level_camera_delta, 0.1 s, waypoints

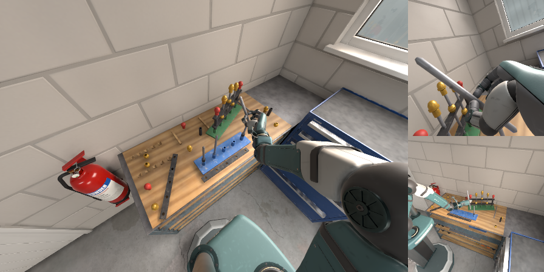R 203 474 467, -50 35 79, 77 -23 59, 1, tips 17 34 106, 19 55 108, 6 45 62. Base. Head 53 54. Camera 763, 0 81 58, 100 0 0

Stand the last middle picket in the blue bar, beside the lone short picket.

R490531501509500516499t499504497i501492494m500499500 B500500500 E499500
